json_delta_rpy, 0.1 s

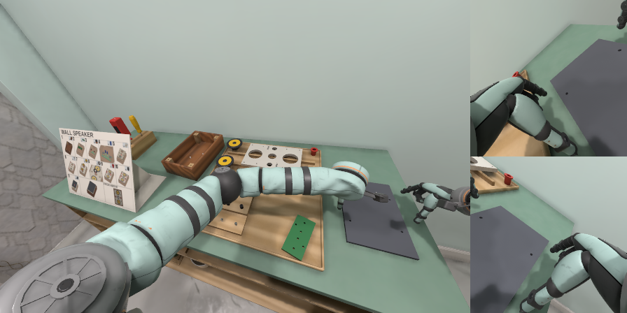R 683 -174 36, -4 25 -97, 97 25 3, 61, tips 13 -11 103, 13 89 104, 6 36 63. L 635 8 35, 6 -11 -99, -96 -26 -3, 61, tips 13 11 103, 13 -89 104, 5 -37 63. Base. Head 34 29. Camera 193 50 526, 59 50 -64, 55 -83 -13

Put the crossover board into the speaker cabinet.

{"right": {"grip": 0.76, "index": {"index_x": 2.1, "index_y": 0.8, "index_z": -0.3}, "middle": {"middle_x": -1.0, "middle_y": 2.0, "middle_z": 11.0}}}
